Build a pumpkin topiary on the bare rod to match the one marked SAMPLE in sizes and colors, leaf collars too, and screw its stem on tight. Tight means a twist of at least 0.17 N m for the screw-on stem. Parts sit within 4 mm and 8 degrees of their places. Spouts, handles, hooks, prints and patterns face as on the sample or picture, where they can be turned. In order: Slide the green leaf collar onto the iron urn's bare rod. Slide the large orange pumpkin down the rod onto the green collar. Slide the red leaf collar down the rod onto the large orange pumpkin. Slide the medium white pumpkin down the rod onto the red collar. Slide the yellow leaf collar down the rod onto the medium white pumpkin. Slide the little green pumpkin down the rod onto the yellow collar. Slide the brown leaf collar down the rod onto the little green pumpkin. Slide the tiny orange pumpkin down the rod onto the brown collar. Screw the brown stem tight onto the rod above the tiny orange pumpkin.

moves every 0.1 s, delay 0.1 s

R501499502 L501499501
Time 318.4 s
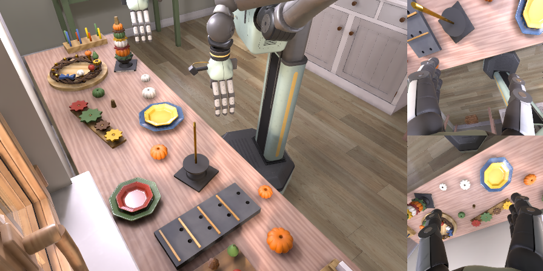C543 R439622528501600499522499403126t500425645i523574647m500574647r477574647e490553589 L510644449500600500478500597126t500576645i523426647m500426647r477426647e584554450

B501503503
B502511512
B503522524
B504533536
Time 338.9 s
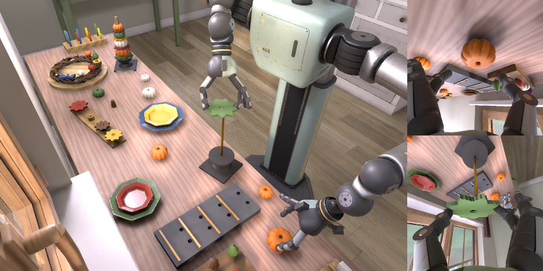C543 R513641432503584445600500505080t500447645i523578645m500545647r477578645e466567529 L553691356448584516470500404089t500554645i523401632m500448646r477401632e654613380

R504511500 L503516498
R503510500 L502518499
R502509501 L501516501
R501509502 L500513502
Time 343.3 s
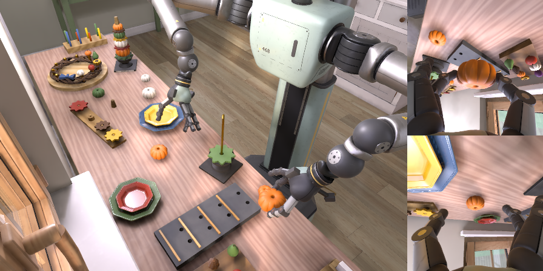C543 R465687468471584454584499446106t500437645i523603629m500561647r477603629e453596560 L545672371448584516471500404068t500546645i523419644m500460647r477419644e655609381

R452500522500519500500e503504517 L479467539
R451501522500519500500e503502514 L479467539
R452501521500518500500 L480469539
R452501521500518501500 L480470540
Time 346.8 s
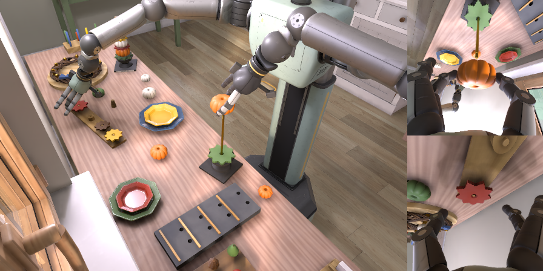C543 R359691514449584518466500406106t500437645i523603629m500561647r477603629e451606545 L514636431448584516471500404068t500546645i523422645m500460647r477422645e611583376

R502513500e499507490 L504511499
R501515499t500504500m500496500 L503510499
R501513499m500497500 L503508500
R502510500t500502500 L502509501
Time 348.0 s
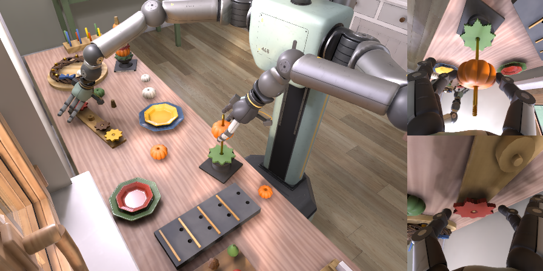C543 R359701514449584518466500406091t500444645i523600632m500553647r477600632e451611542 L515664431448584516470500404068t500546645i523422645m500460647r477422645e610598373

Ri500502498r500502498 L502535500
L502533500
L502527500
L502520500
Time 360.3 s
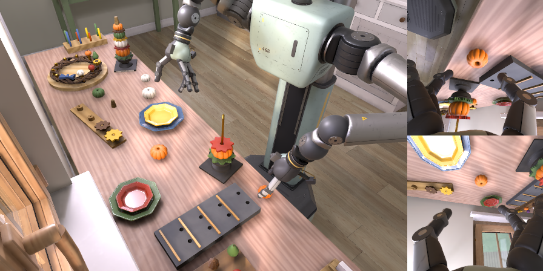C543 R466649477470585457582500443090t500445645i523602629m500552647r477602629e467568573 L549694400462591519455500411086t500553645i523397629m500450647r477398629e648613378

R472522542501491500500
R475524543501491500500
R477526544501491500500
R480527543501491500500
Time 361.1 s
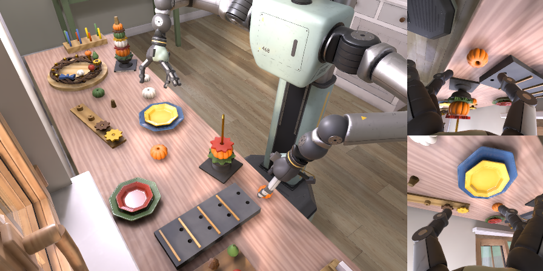C543 R446672515483587453594500467090t500445645i523602629m500552647r477602629e483618614 L549694400462591519455500411086t500553645i523397629m500450647r477398629e648613378

R482528542501491500500e524507516
R483528542501492500500e520501513
R484526539501492500500e513500508
R485523535501493500500e507501504
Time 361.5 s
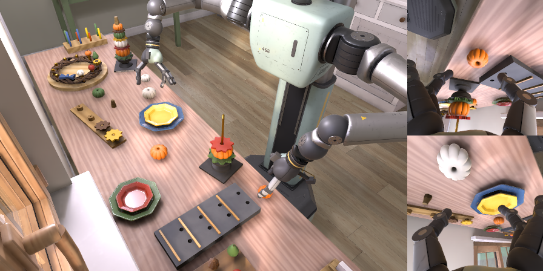C543 R438685533490587452598500479090t500445645i523602629m500552647r477602629e494623622 L549694400462591519455500411086t500553645i523397629m500450647r477398629e648613378

R489518527501494500500
R493513519500496500500
R496508512500498500500
R498503507500499500500
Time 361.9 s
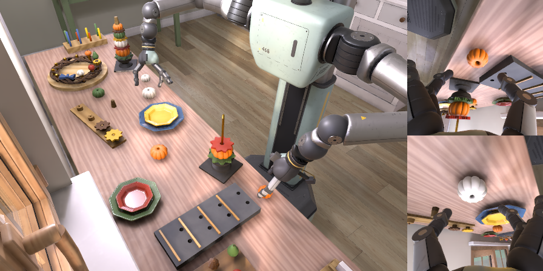C543 R433693544494587451599500487090t500445645i523602629m500552647r477602629e497623623 L549694400462591519455500411086t500553645i523397629m500450647r477398629e648613378

R499500503
hold
hold
hold
hold
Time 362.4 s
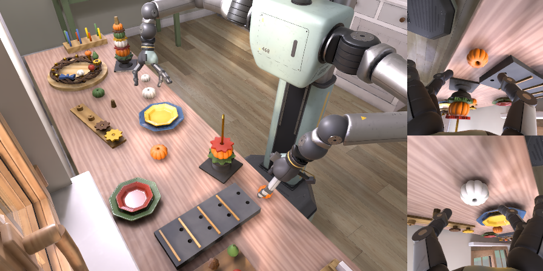C543 R433693545494587452599500488090t500445645i523602629m500552647r477602629e497623623 L549694400462591519455500411086t500553645i523397629m500450647r477398629e648613378

hold
hold
R502499499
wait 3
R501505500t500503500m500497500
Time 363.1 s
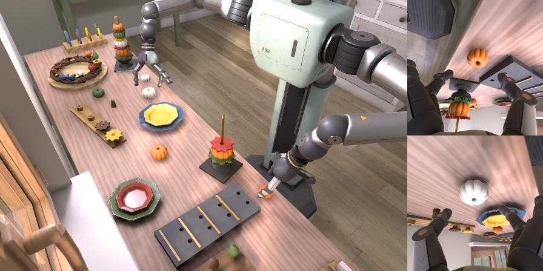C543 R433693545494587452599500488090t500445645i523602629m500552647r477602629e497623623 L549694400462591519455500411086t500553645i523397629m500450647r477398629e648613378

R501510500t500504500m500496500
R501515500t500504500
R501517499t500504500
R501516499t500501500m500497500
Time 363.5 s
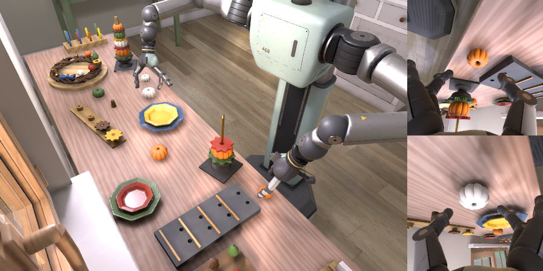C543 R433697545494587452599500488084t500448645i523602629m500549647r477602629e496623623 L549694400462591519455500411086t500553645i523397629m500450647r477398629e648613378

R501513500t500504500i500499501m500491500r500499501
R501509500t500501500i500501500m500499500r500501500e497503498
R501505500t500502500m500498500
Rm500504500
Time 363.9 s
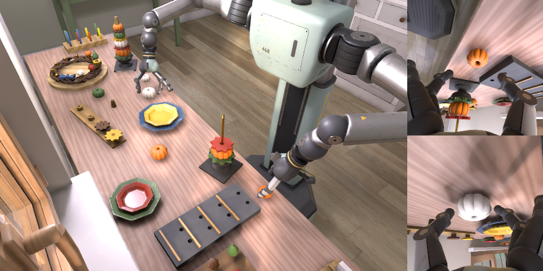C543 R433704545494587452599500488076t500450645i523602629m500544647r477602629e495623622 L549694400462591519455500411086t500553645i523397629m500450647r477398629e648613378

Ri500499501r500499501
R501499500
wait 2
Rt500503500m500497500
Rt500507500m500493500
Rt500510500m500490500
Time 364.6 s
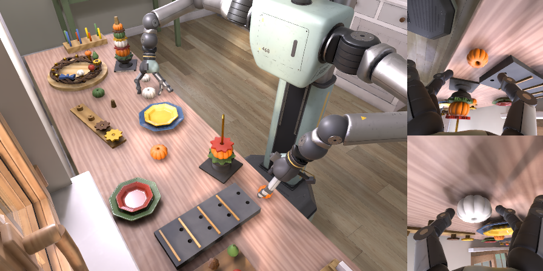C543 R433704545494587452599500488078t500451645i523603629m500547647r477603629e495623622 L549694400462591519455500411086t500553645i523397629m500450647r477398629e648613378

Rt500510500m500489500
Rt500508500m500495500
Rt500499500m500499500
Rt500502500i500499501m500493499r500499501
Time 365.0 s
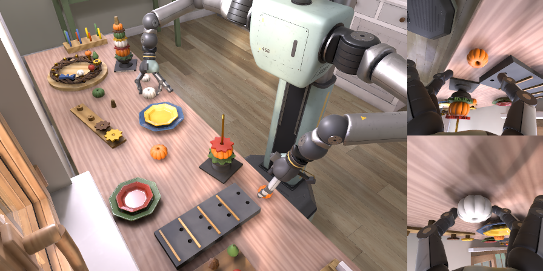C543 R433704545494587452599500488063t500458645i523602629m500539647r477602629e495623622 L549694400462591519455500411086t500553645i523397629m500450647r477398629e648613378

Rt500506499i500496504m500487498r500496504
Rt500508499i500492506m500485498r500492506
Rt500509499i500493506m500487498r500493506
R501495500t500510499i500494505m500486498r500494505
R501489500i500493505r500493505
R503480499
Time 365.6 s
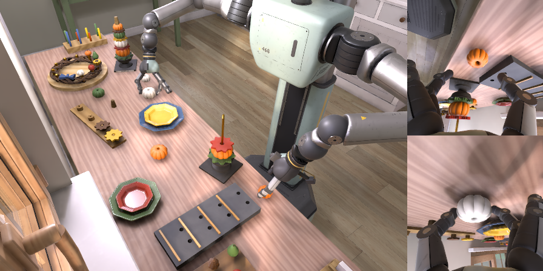C543 R433704545494587452599500488060t500459645i523595635m500537647r477595635e496623622 L549694400462591519455500411086t500553645i523397629m500450647r477398629e648613378

R506469495
R511462488i500495503r500495503
R517460479i500495503r500495503
R521459473501500500500
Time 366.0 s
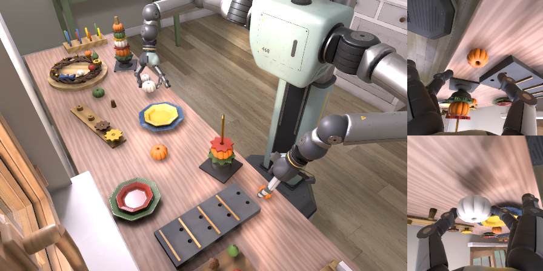C543 R435692542494587451599500488060t500459645i523589640m500537647r477589640e497622623 L549694400462591519455500411086t500553645i523397629m500450647r477398629e648613378

R522459471i500496502r500496502
R522459471
R523461471
R524463469i500497501r500497501
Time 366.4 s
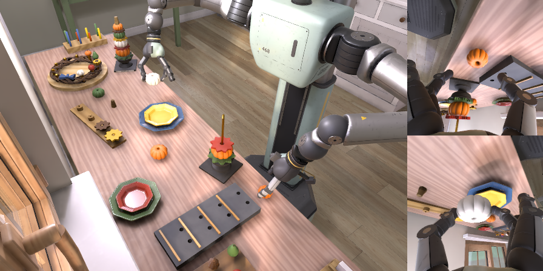C543 R444674529494588452599500487060t500459645i523583643m500537647r477583643e493620621 L549695400462591519455500411086t500553645i523397629m500450647r477398629e648613378

R525465467500500500500
R526467465i500497501r500497501
R527470464499500500500i500497501r500497501
R528472462
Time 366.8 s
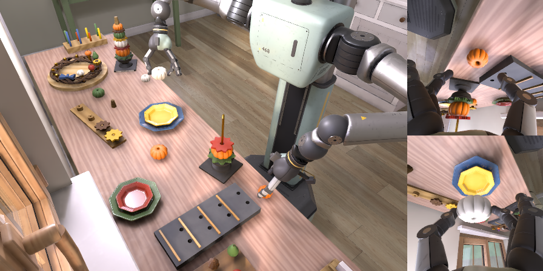C543 R455659515494588453599500488060t500459645i523580644m500537647r477580644e484614615 L549695400462591519455500411086t500553645i523397629m500450647r477398629e648613378

R529474462
R529476462e474470468
R530478461e476465464
R530480460500500501500
